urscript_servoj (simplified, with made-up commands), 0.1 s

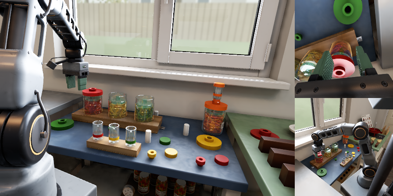R joints -30 17 96 0 67 30, 450 223 167, 0 0 -100, 0 100 0, 50. Torso joints 404. Base. Camera -116 -356 338, 88 38 -27, 41 -91 5
servoj([-0.5211, 0.2997, 1.6828, -0.0049, 1.1609, 0.5260])
rq_move(120)
set_torso([0.404])
set_base([0.000, 0.000, 0.0000])

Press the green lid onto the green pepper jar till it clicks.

servoj([-0.5957, 0.2548, 1.8334, -0.0024, 1.0572, 0.6042])
